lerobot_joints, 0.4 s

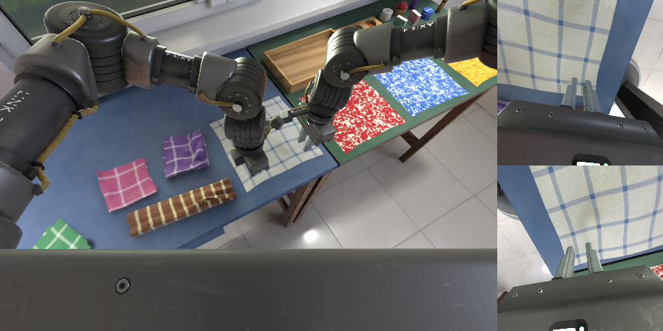R joints 93 21 -120 99 -57 -1 52, 503 -162 817, 0 7 -100, 91 41 3, 22. L joints 83 1 -106 100 -71 -12 123, 423 -13 817, 4 -8 -100, -91 -41 0, 14. Torso joints 732. Base. Head 0 62. Camera 114 -1 1408, 47 0 -88, 0 -100 0
{"right_j1.pos": 92.5, "right_j2.pos": 21.2, "right_j3.pos": -120.4, "right_j4.pos": 99.2, "right_j5.pos": -56.7, "right_j6.pos": -1.1, "right_j7.pos": 52.4, "right_grip.pos": 20, "left_j1.pos": 83.2, "left_j2.pos": 0.5, "left_j3.pos": -106.2, "left_j4.pos": 100.3, "left_j5.pos": -70.7, "left_j6.pos": -12.4, "left_j7.pos": 122.7, "left_grip.pos": 12, "t1.pos": 731.7, "forward.pos": 0.0, "left.pos": 0.0, "turn_left.pos": 0.0, "pan.pos": -0.1, "tilt.pos": 61.9}

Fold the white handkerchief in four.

{"right_j1.pos": 92.7, "right_j2.pos": 15.9, "right_j3.pos": -121.2, "right_j4.pos": 83.7, "right_j5.pos": -58.0, "right_j6.pos": 7.7, "right_j7.pos": 42.1, "right_grip.pos": 26, "left_j1.pos": 84.6, "left_j2.pos": 4.4, "left_j3.pos": -106.1, "left_j4.pos": 95.6, "left_j5.pos": -71.1, "left_j6.pos": -8.3, "left_j7.pos": 117.1, "left_grip.pos": 26, "t1.pos": 731.6, "forward.pos": 0.0, "left.pos": 0.0, "turn_left.pos": 0.0, "pan.pos": -0.2, "tilt.pos": 62.0}
